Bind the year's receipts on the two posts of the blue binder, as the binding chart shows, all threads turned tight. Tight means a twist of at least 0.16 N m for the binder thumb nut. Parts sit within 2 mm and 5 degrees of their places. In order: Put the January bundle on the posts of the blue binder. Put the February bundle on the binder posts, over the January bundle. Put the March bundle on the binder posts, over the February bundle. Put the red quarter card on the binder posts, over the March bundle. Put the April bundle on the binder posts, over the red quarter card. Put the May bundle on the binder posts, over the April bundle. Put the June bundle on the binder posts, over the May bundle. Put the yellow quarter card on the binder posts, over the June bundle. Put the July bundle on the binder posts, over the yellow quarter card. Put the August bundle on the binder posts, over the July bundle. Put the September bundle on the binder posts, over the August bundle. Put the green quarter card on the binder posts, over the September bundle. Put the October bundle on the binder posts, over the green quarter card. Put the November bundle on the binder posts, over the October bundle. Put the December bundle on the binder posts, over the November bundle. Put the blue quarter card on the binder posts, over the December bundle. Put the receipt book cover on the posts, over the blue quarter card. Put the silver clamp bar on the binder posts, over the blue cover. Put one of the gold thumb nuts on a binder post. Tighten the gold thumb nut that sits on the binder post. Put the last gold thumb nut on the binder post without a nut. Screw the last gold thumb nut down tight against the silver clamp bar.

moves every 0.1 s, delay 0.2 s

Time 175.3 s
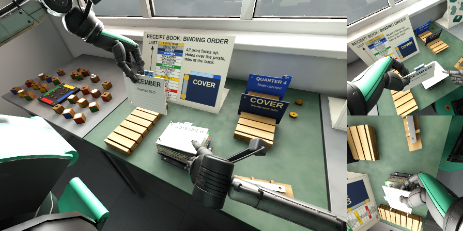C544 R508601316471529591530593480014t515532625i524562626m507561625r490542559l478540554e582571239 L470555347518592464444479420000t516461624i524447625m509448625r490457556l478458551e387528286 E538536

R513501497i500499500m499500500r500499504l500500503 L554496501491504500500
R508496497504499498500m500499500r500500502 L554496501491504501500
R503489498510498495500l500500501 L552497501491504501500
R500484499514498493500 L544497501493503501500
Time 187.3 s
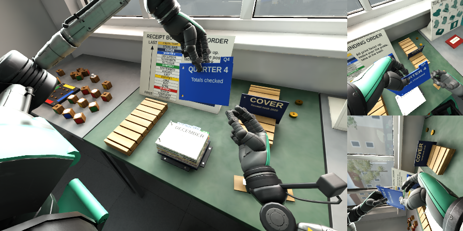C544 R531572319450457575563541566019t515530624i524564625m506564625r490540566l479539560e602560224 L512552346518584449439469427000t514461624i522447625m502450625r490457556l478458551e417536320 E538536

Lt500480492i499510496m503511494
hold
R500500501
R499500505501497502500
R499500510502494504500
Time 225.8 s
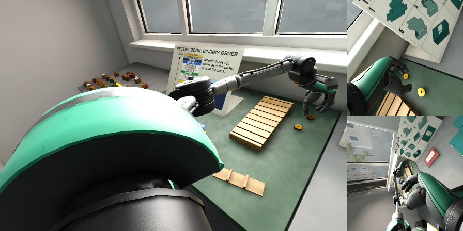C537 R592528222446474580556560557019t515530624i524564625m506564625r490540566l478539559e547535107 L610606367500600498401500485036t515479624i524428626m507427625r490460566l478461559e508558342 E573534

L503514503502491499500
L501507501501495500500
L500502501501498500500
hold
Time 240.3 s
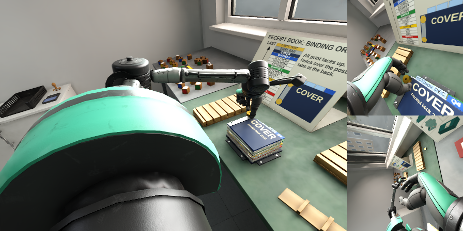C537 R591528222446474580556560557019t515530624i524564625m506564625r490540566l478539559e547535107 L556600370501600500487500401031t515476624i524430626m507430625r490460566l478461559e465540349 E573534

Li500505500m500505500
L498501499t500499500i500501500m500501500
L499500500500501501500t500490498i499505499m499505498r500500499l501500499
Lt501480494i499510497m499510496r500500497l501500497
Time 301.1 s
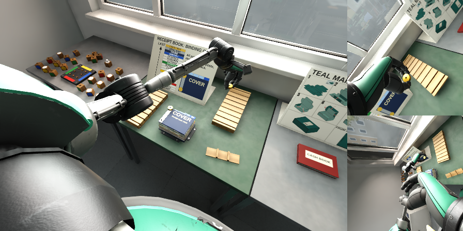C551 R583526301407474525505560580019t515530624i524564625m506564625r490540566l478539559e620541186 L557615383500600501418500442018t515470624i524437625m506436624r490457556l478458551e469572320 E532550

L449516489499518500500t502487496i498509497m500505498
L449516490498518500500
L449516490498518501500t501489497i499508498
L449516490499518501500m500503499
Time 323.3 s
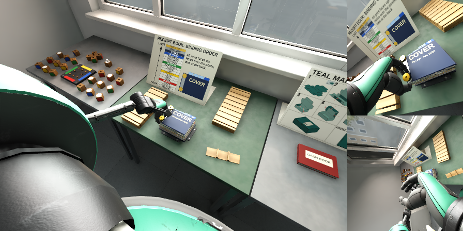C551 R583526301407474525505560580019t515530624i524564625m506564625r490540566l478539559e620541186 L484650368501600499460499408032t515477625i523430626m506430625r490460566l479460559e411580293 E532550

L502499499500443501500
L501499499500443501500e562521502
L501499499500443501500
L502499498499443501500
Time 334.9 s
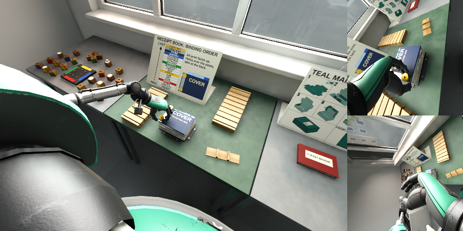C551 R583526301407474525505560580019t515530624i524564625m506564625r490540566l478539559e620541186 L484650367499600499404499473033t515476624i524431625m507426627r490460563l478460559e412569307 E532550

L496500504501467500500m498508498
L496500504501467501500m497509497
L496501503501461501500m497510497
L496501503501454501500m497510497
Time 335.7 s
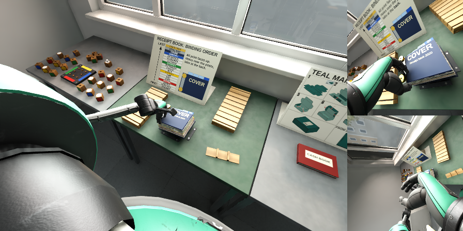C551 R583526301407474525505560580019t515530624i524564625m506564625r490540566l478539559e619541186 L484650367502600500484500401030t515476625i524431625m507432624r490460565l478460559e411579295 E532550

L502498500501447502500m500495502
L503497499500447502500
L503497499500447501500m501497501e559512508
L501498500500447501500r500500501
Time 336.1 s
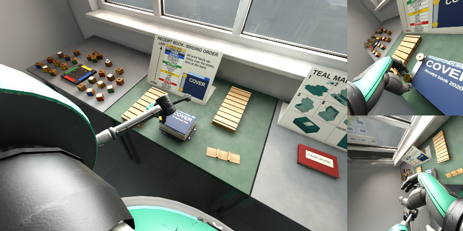C551 R583526301407474525505560580019t515530624i524564625m506564625r490540566l478539559e620541186 L483650367502600500550499414030t515476625i524430626m505433625r490460565l478460559e430594290 E532550

L500498501500447501500
L501498500500448501500t500497500i500502500m500501500
L502498499500463501500t500494500i500506500m500505500
L502499498t500494500i500506500
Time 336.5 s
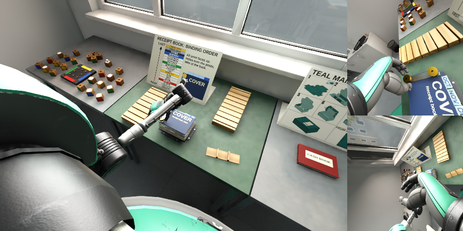C551 R583526301407474525505560580019t515530624i524564625m506564625r490540566l478539559e620541186 L483650367501600501599499483031t515476625i524430626m506430626r490460566l478460559e454597294 E532550

L500500499500498501500t500495500i500505500m500505500
Lt501494498i500503499m500502499r500500499
Lt501486496i499506498m500505498r500500497l501500498
Lt502483494i499507497m500506497
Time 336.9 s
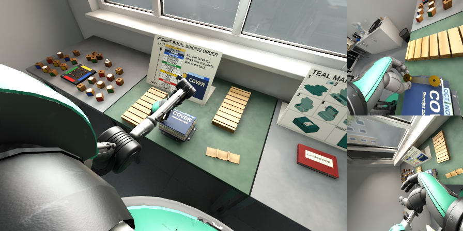C551 R583526301407474525505560580019t515530624i524564625m506564625r490540566l478539559e620541186 L483650367500600501600500506021t515471625i524435626m506435626r490460566l478460559e463595297 E532550

L500499500499501500500t501484495m500505498r500500497l501499497
L499499500499515500500r500500497
L498500500500535500500t502484495i498508498m500506498r500500497l500500498e464508489
L498500500500548500500t502482494i498509497m500506497r500500497l500500498
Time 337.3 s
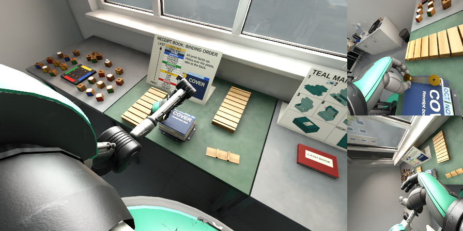C551 R583526301407474525505560580019t515530624i524564625m506564625r490540566l478539559e620541186 L483650367500600500600500502018t515469624i524436625m506437625r490460563l479460557e463595297 E532550

L498501500500552500500r500500497l500500498
L498501500500553499500l500499498
L498501500500553499500r500499497l500499498e441488494
L498502501500552500500t501480493i499510497m499505498l500499498
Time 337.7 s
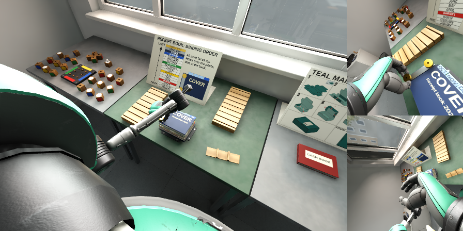C551 R583526301407474525505560580019t515530624i524564625m506564625r490540566l478539559e620541186 L483650367500600500579500438018t516469624i523436625m506438624r490460559l479460554e446598292 E532550

L498502501499552500500t500479493m499506498l500499498
L498502501499552500500t500478492r500499499
L498503501500552499500e456461514
L498503500500552499500t500479493r500498499
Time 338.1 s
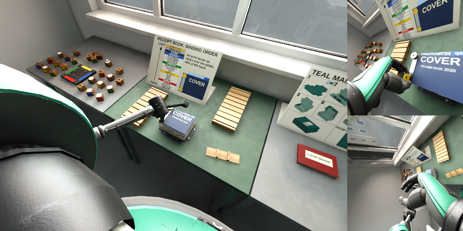C551 R583526301407474525505560580019t515530624i524564625m506564625r490540566l478539559e620541186 L483650368500600500514500401017t516469624i524436625m506438624r490459557l478458552e423590291 E532550

L498503500499551499500
L498503501499545499500
L498503501499538499500t501481494r499499500
L498503501500533500500
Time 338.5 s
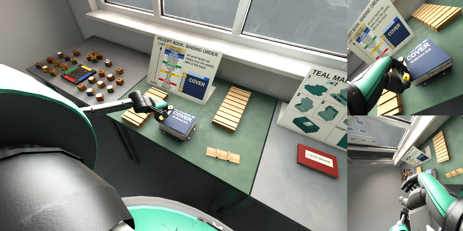C551 R583526301407474525505560580019t515530624i524564625m506564625r490540566l478539559e620541186 L484650368499600500450500414017t515468624i524436625m505437624r490457556l478458551e408573299 E532550

L497503501500531500500t501483494i499510497m500505498
L498503501499532500500i499509497
L499503501499533500500t500485495
L499503500499536500500t500483494i498511497m500506498
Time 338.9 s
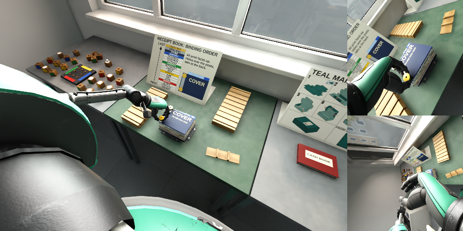C551 R583526301407474525505560580019t515530624i524564625m506564625r490540566l478539559e620541186 L484649368500600500414500450017t515468624i524436625m506437624r490457556l478458551e408565306 E532550

L500503500499543500500t500481493i498512496m500507497
L500502499499550500500m500508497
L500502499499553500500t500480493i498513496
L500501499499553501500t501479492
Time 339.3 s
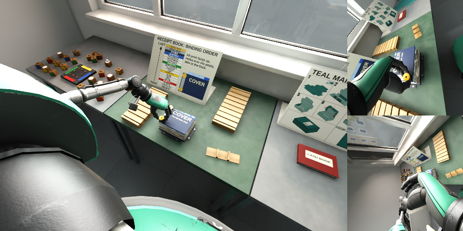C551 R583526301407474525505560580019t515530624i524564625m506564625r490540566l478539559e620541186 L484650368500600500400500501017t515468623i524435625m506437624r490457556l478458551e416570310 E532550

L500501499500553501500t502479492
L499500499500547501500t502486496i499508498m500506498
L499499499499529501500t501497499i500502499m500501499
L499500499499511502500t500501500i500499500m500499500
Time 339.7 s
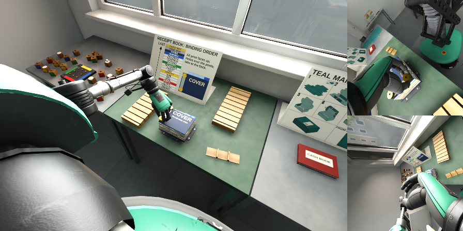C551 R583526301407474525505560580019t515530624i524564625m506564625r490540566l478539559e620541186 L484650367501600501429500570017t513468623i524436625m506437624r490457556l478458551e436572318 E532550

L499500499500503501500t500501500i500498500m500499500
Lt500501500i500497500m500498500
L499500499t501501500i500497500m500498500
Lt501502500m500497500
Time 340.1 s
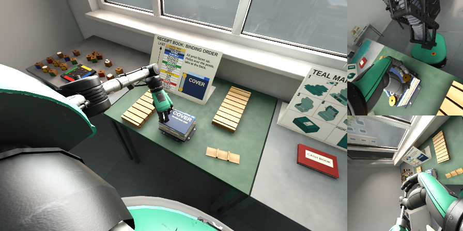C551 R583526301407474525505560580019t515530624i524564625m506564625r490540566l478539559e620541186 L484650367500600500450500586021t513470624i524435625m505435624r490457556l478458551e444571321 E532550

Li500500501
L501500500500493500500i500501500m500499500
L500501500500474500500t500502500i499500500r500501502l500501501e472501492
L499502499500456500500t501503500i500499500m501499501r500502506l501502505
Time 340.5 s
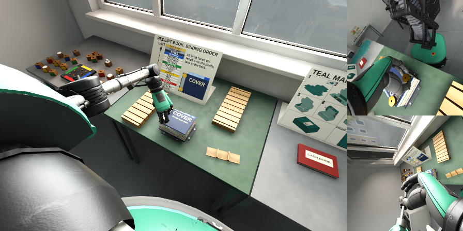C551 R583526301407474525505560580019t515530624i524564625m506564625r490540566l478539559e620541186 L484650367500600500449500586026t514472624i524432625m505432624r490457556l478458551e444571321 E532550

L499501499500448499500r500501504l500501503
L500500500501447498500i500498501r501503504l501501505
L500499501501446499500i500499500m500499500r500502504l501501504
L499499500501448499500t500501500e459484482
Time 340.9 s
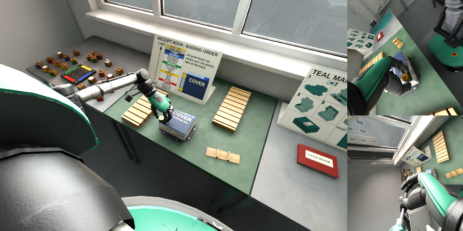C551 R583526301407474525505560580019t515530624i524564625m506564625r490540566l478539559e620541186 L484651367499600499408499540029t515475624i524431625m506431625r490458561l478460555e429572315 E532550

L500499500501456499500r500500502l500500502
L499499501501462499500r500499502l500500501
L498500501501465499500m499504499
L497500502501467499500m498507498
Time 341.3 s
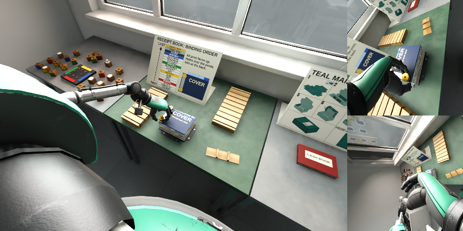C551 R583526301407474525505560580019t515530624i524564625m506564625r490540566l478539559e620541186 L484651367499600499402498479032t515476624i524431625m507426626r490461564l479461559e412568308 E532550

L496500503501469499500m498509498e492503491
L496500504501469500500m497510498
L496501504500464501500m497511497
L495501503500457502500m497511497
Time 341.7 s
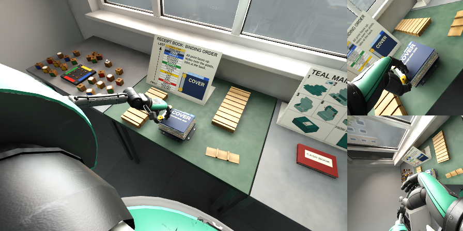C551 R583526301407474525505560580019t515530624i524564625m506564625r490540566l478539559e619541186 L484650367501600499426500433034t514476624i524431625m509425626r490460566l479461559e407565305 E532550

L494502503501451502500m497511497
L493502503501447502500i500497501m497511497
L498501501501446501500i500498501m498505499
L501499500501446501500m500497501e546536491
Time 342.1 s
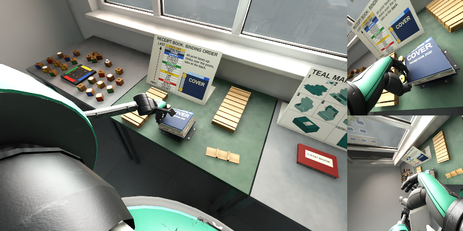C551 R583526301407474525505560580019t515530624i524564625m506564625r490540566l478539559e619541186 L483650368501600499480500402029t515476624i524431625m506433624r490460566l479461559e409576298 E532550

L502498500500447501500m501494502
L502498499500447501500
L502499499500447502500m501497501
L502498499500447502500
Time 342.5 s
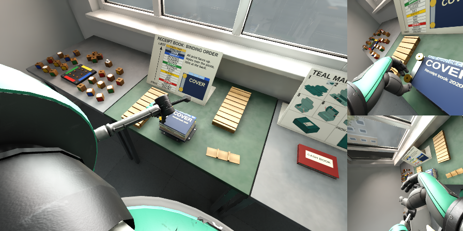C551 R583526301407474525505560580019t515530624i524564625m506564625r490540566l478539559e620541186 L483650368502600500546499411030t515476624i524430626m506433625r490460566l479461559e427591293 E532550

L502498500500447501500e557501513
L501499500500447501500
L501498499500457501500t500496501i500506500m500505500
L502499498500478501500
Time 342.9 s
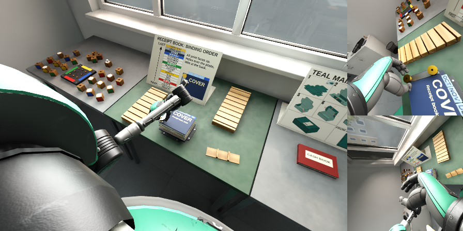C551 R583526301407474525505560580019t515530624i524564625m506564625r490540566l478539559e620541186 L483651367501600500595499470031t515476624i524430626m507430625r490460566l479461559e451596295 E532550

L501499499500495501500t500496501i500506500m500506500
Lt501497499i500503499m500502499
Lt501488497i499506498m500505498r500500499l500500499
Lt501486496i499507498m499506498r500500497l501500497
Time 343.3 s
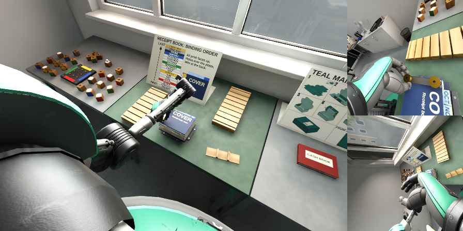C551 R583526301407474525505560580019t515530624i524564625m506564625r490540566l478539559e620541186 L483650367500600501600500508022t515473625i524436626m507436626r490460566l479461559e462594299 E532550

L500500500t501485496m499506498
L500500500500510500500t501482494i499508497m499507497r500500497
L499500500500530499500t501484495i499507498m500506497r500500497l501500498
L499501499499546499500i499508498m500507498l500500498e453507487
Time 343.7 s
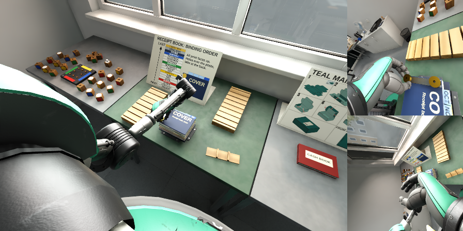C551 R583526301407474525505560580019t515530624i524564625m506564625r490540566l478539559e620541186 L483650367500600500600500506018t515471624i523438625m506437625r490460563l479461557e462594299 E532550

L498501499499552500500t501484495i499508498m500507497r500500497l500500498
L498502499500554500500l500500498
L498502500500554500500t500485496i499507498m500506498r500499497l500499498
L498502500499553500500t499485496m500505498l500499498e442480498
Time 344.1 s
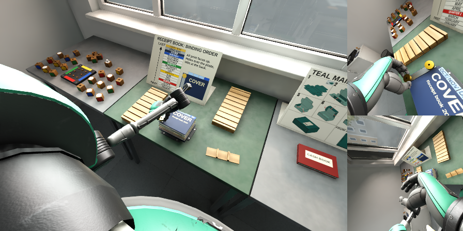C551 R583526301407474525505560580019t515530624i524564625m506564625r490540566l478539559e620541186 L483650367500600500583500444018t516471624i524438625m506438624r490460560l479460554e446596295 E532550

L498503500499553500500t499486496i499506498r500499498l500499498
L497503500499553499500t499487496m500504498r500499498
L497504499499553499500t499488497i499505499m500504499l500499499
L497504499500552500500r499499499e465458516
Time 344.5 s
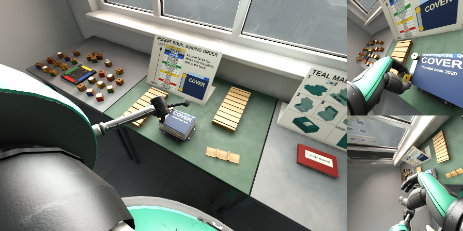C551 R583526301407474525505560580019t515530624i524564625m506564625r490540566l478539559e620541186 L483650368500600500518500402018t516471624i524438625m506438624r490459557l478459552e422589294 E532550

L497504499499550500500t498486496i499508498m500506498r499498499
L497504500499546499500t498487497
L497503501499538499500t498489497m500506498
L496503501500532500500t499490497i499507498
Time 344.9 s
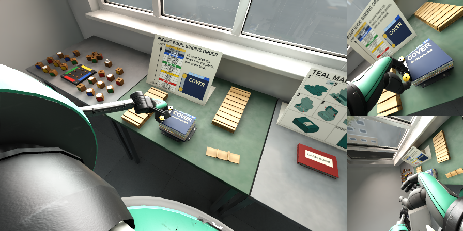C551 R583526301407474525505560580019t515530624i524564625m506564625r490540566l478539559e620541186 L484650367499600500446499416018t515470624i524437626m506437625r490457556l478458551e408572300 E532550

L496503501500530500500i499506498
L496503501499530500500t500491497m500505498
L497503501499531500500t499491498
L497503501499533500500t499490498i498508498m500507498
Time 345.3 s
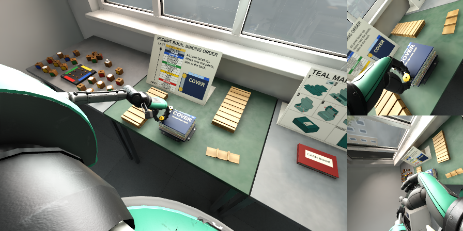C551 R583526301407474525505560580019t515530624i524564625m506564625r490540566l478539559e620541186 L484650367500600500413500451018t515470624i524437626m506437625r490457556l478458551e407563307 E532550

L498503501499537500500t500485496i498510497m500509497
L498503500499544501500
L499503500499550501500t499487496m499508497
L499502500499554501500t499489497i498509498m499507498
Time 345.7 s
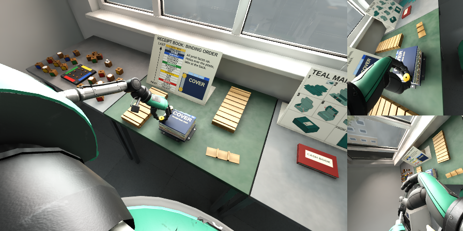C551 R583526301407474525505560580019t515530624i524564625m506564625r490540566l478539559e620541186 L484650368500600500400500500018t515469624i524437626m507437625r490457556l478458551e413567310 E532550

L498501500499554501500i499508498
L498501500499554501500t500489497
L498500501499546501500t501493499i499504499m500505499
L498500501500527502500t501499500i499500500m500501500
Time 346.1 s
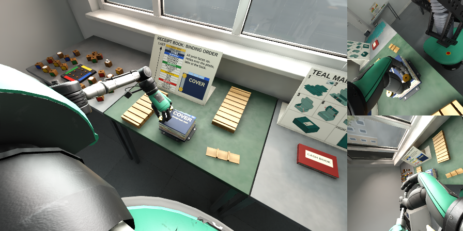C551 R583526301407474525505560580019t515530624i524564625m506564625r490540566l478539559e620541186 L484650367501600500428500570018t513470624i524438626m506436625r490457556l478458551e432572318 E532550

L498500500500510502500t501501500i500499500m500499500
L498500500500503501500t500501500i500499500m500498500
Lt500502500i500498500
Lt500503500i500497500m500498500
